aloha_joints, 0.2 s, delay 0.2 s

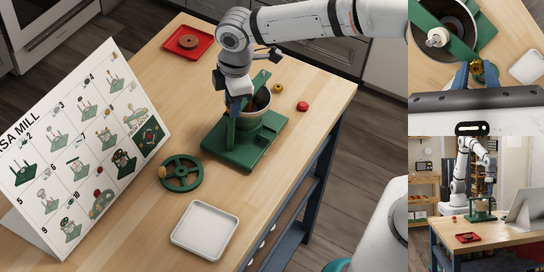R joints -7 14 103 0 63 -39, 538 60 177, 0 0 -100, -72 70 0, 26. Torso joints 442. Base. Camera 142 834 1116, 33 -55 -77, -86 -52 0
[-0.124, 0.242, 1.790, 0.002, 1.106, -0.678, 0.23, 0.442, 0.000, 0.000, 0.000]

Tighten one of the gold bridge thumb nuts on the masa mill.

[-0.122, 0.242, 1.788, 0.007, 1.111, 0.217, 0.13, 0.442, 0.000, 0.000, 0.000]
